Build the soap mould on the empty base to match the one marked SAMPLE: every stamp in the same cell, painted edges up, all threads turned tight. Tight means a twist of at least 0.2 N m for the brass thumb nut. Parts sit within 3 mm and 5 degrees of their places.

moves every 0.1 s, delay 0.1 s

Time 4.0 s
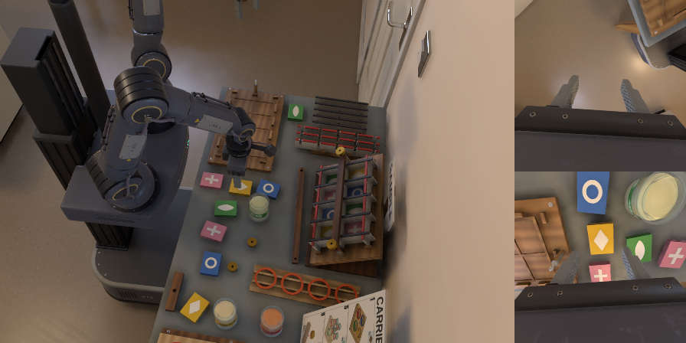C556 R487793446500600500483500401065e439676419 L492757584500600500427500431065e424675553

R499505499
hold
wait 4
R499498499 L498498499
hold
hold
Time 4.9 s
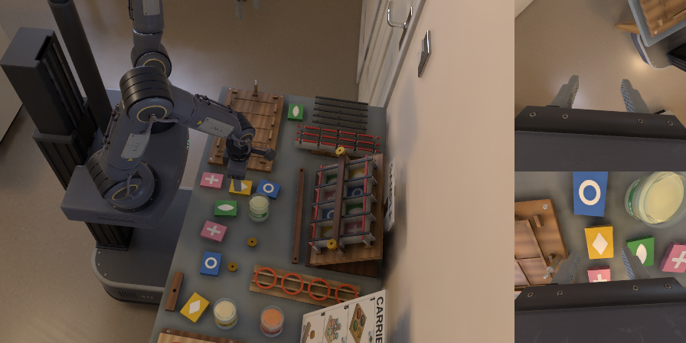C556 R487795446500600500482500402065e442677420 L492756584500600500427500431065e424675553

hold
R499506500
R499512500 L499499499
R499518500
R499520499
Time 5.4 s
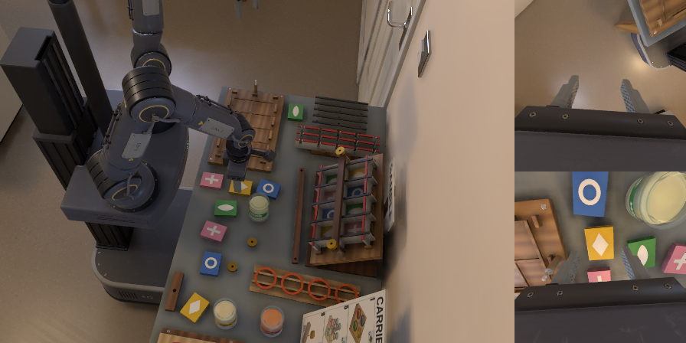C556 R487798446500600500482500402065e444678421 L492756584500600500427500431065e424675553

R499518499
R499513499
R499507500
R499504500
hold
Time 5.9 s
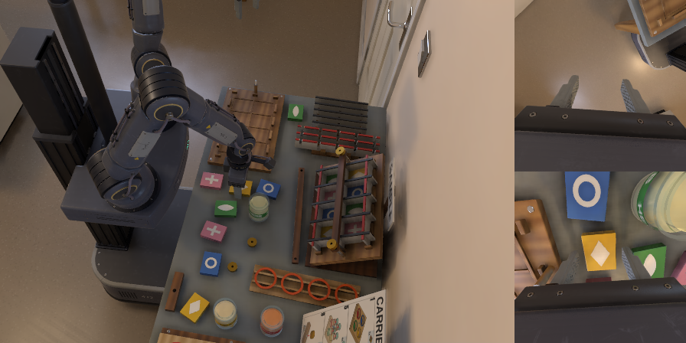C556 R487806446500600500482500402065e450681424 L492756584500600500427500431065e424675553

hold
R499499499500500500460
R499499499500500500460
R499499499500500500460
hold
R499500499500500500460
R499500500500500500460
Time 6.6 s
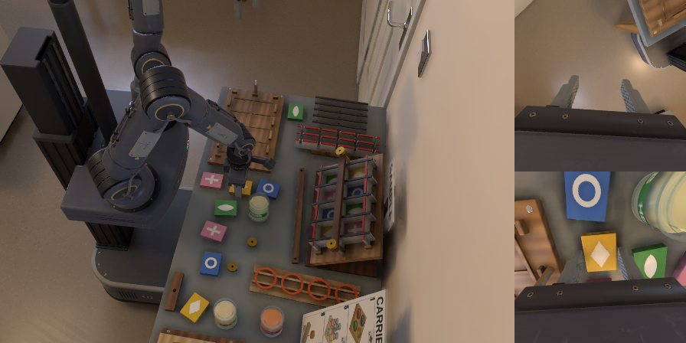C556 R487806446500600500482500402049e450681425 L492756584500600500427500431065e424675553

R499500500500500500490
R499500499500500500490
R499500499500500500490
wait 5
R499491499
R499481500
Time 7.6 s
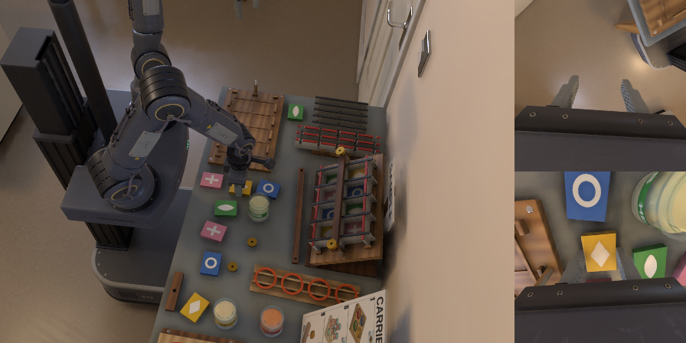C556 R487806446500600500482500402048e450681425 L492756584500600500427500431065e424675553

R499470502
R498463505499500499500 L499499499
R497458513
R495458522498500499500
R493465533
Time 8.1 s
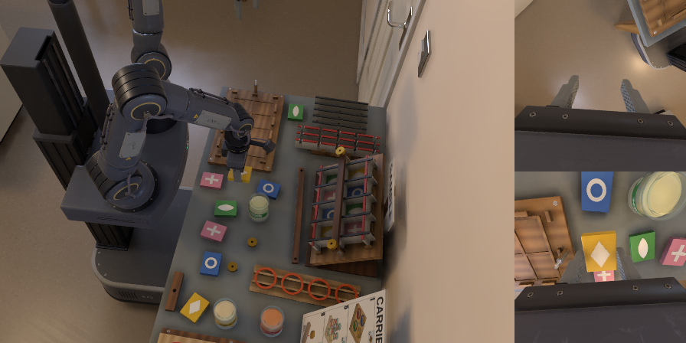C556 R486788450501600499482499402048e439676421 L492756584500600500427500431065e424675553

R491475541498500499500
R490486547
R489495548499499499500
R490508545499500499500
R490519541499500499500
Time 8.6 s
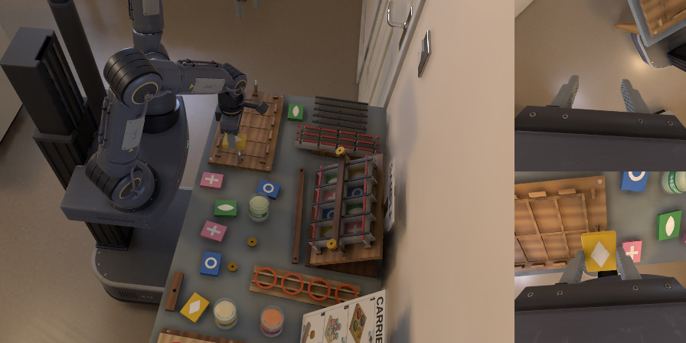C556 R482779472503600495483496402048e434675429 L492756584500600500427500431065e424675553

R493529529499500499500
R496533517499500499500
R498530506
R498523501
R499511499
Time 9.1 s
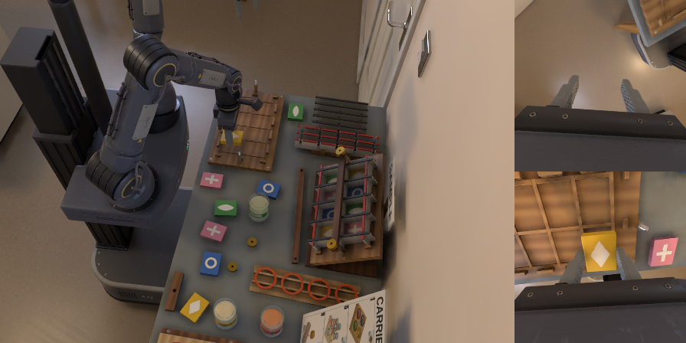C556 R480794484503600493482494402048e441680446 L492756584500600500427500431065e424675553

hold
hold
R499505499
R499510499
R500511499
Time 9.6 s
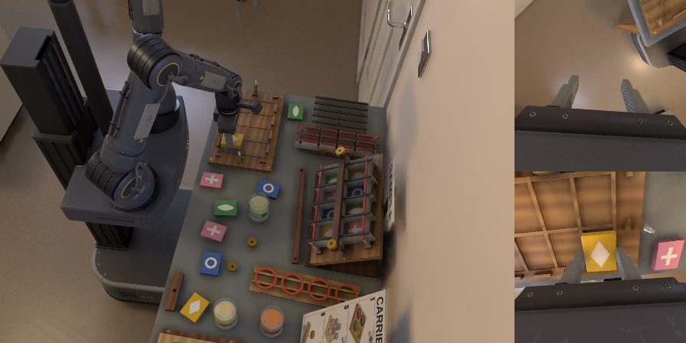C556 R480798484504600493482494402048e442681447 L492756584500600500427500431065e424675553

R499508499
R498504500
R497501502
R498501502504500502500
R499503500507500503500
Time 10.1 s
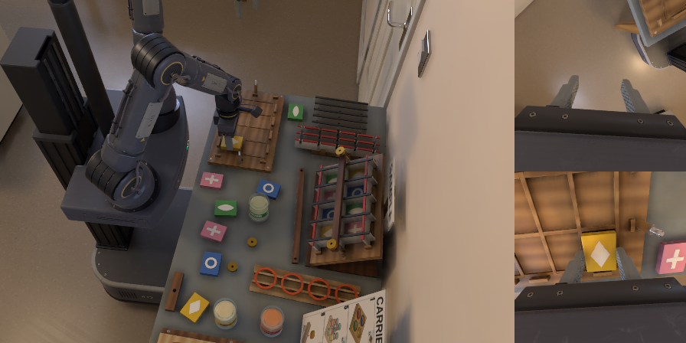C556 R480801484504600493482494402048e444683450 L492756584500600500427500431065e424675553

R499503499506500503500
R499501500503500501500
hold
hold
R499499500500500500510
R499499500500500500507
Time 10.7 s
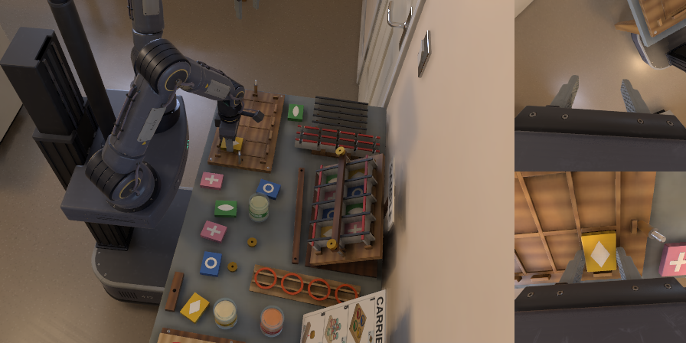C556 R480802484500600500482500402048e447683446 L492756584500600500427500431065e424675553

hold
hold
R499498499
R499490498501502500500
R499480496501505500510
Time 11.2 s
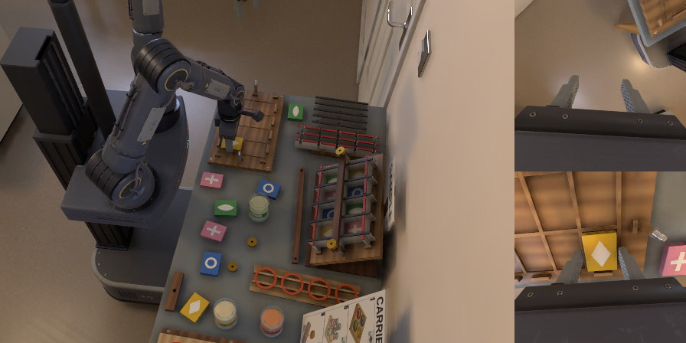C556 R480802484500600500482500402055e447683446 L492756584500600500427500431065e424675553

R498470487500511500500
R496466475500516500500
R494469460500520500500
R493477450500522500500
R493486445499523500500
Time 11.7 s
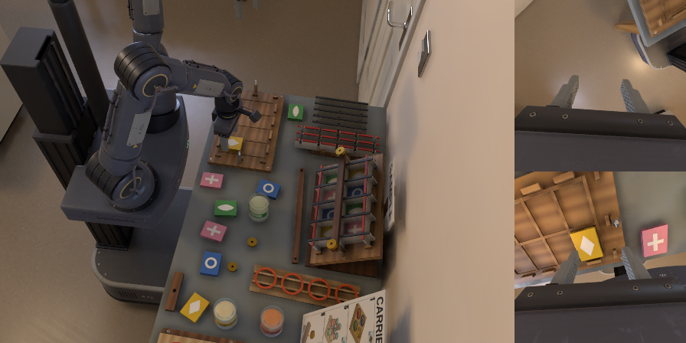C556 R478788474501600501461501408065e437676434 L492756584500600500427499431065e424675553

R493492444499523500500
R493496442500522500500
R493498442500522500500
R493499442499523500500
R493500443499523501500
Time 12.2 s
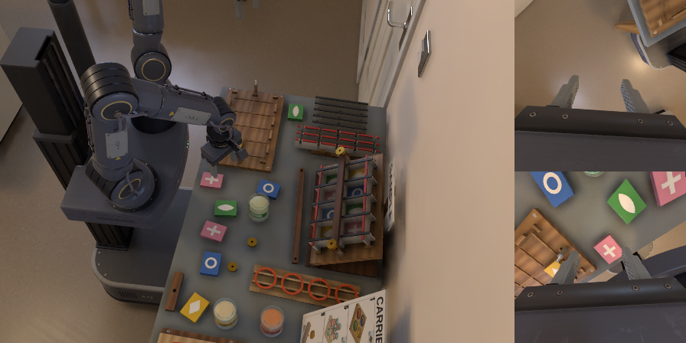C556 R475783445501600501427501431065e424672416 L492756584500600500427499431065e424675553

R493500443500522500500
R493500443499522500500
R493500442499522500500
R494500443499522500500
R494502443499522500500
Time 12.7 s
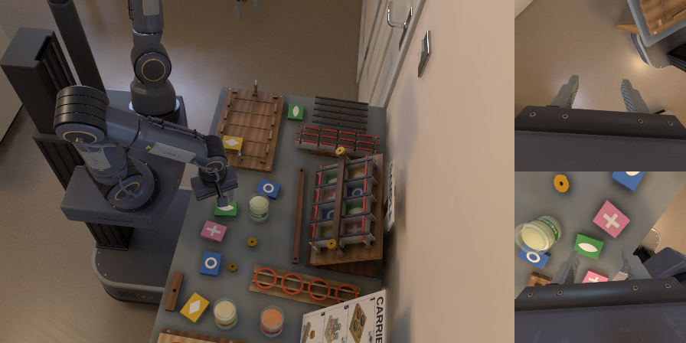C556 R471784415500600501406500466065e413673402 L492756584500600500427499431065e424675553

R494506444499522500500
R494514447499522500500
R495520454499520500500
R497523470499516500500
R498522484499512500500e531502509
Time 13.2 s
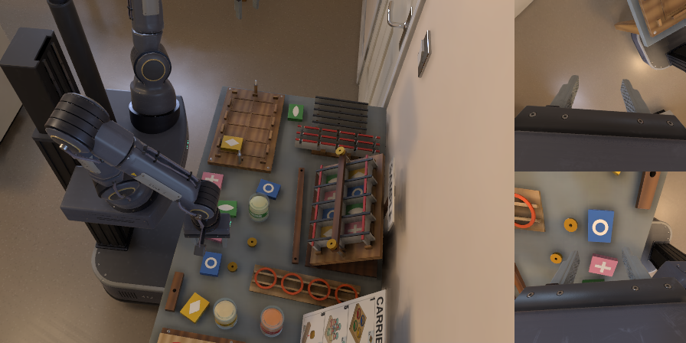C556 R468789388500600501400500505065e415674400 L492756584500600500427500431065e424675553

R499514494499506500500
hold
R499500500
hold
R499501500
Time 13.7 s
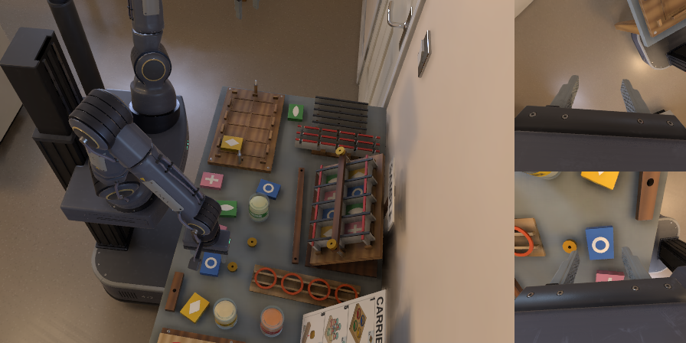C556 R467795384500600500401500516065e423674402 L492756584500600500427500431065e424675553

R499505500
R499511501
R499517501
R499520501
R499518500
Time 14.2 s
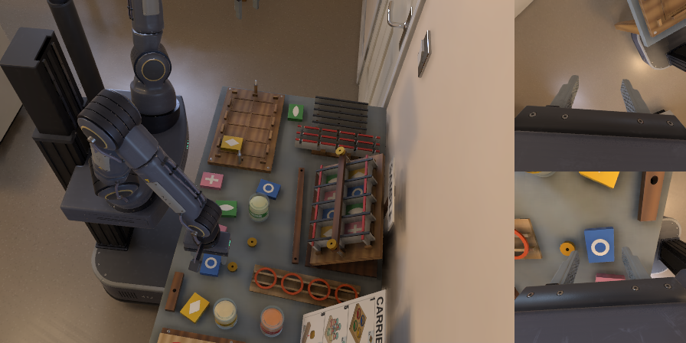C556 R467800384500600500401500516065e428675402 L492756584500600500427500431065e424675553

R499513500
R499507500
R499503500
hold
hold
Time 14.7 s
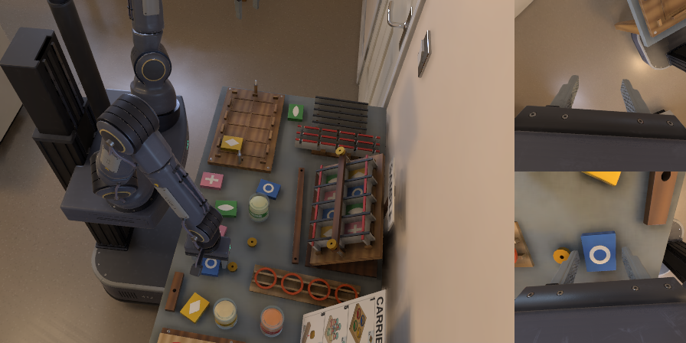C556 R467806385500600500401500516065e435678402 L492756584500600500427500431065e424675553

R499499500500501500460
R499499500500501500460
R499499500500500500460
hold
hold
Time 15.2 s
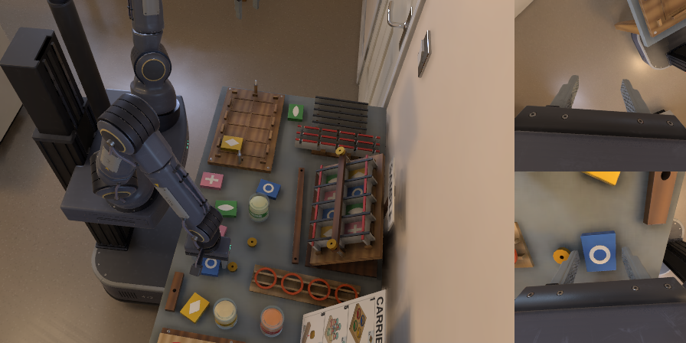C556 R467806385500600500401500516062e435678402 L492756584500600500427500431065e424675553

R499500499500500499460
R499500499500500499490
R499500500500500500490
R499500500500500500490
hold
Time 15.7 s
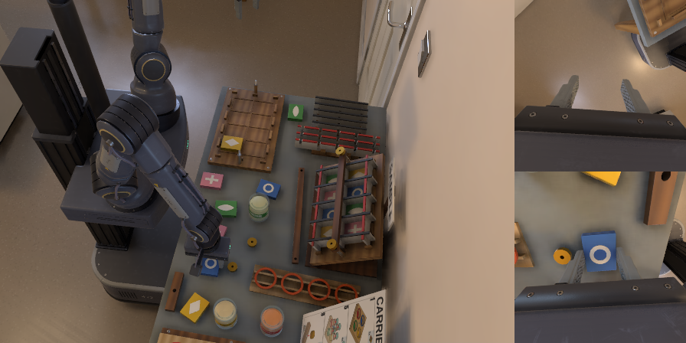C556 R467806385500600499401500516048e435678402 L492756584500600500427500431065e424675553

hold
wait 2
R499490500500499500500
R499479501500497500500
R500466508500492500500
R501459516500486501500
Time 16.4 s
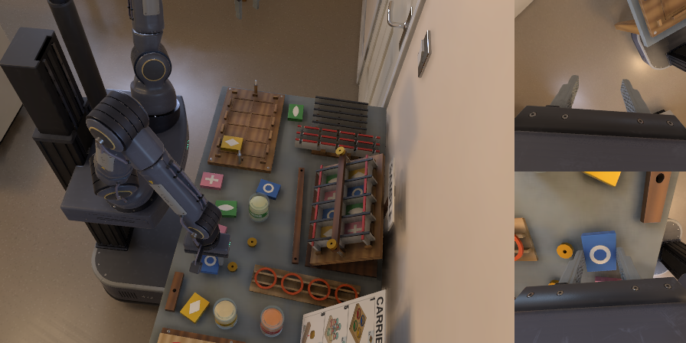C556 R467800385500600500401500513048e430676402 L492756584500600500427500431065e424675553

R503460528500483501500
R504465539499481501500
R505473549499480501500
R505481552499481501500
R506487555500481501500
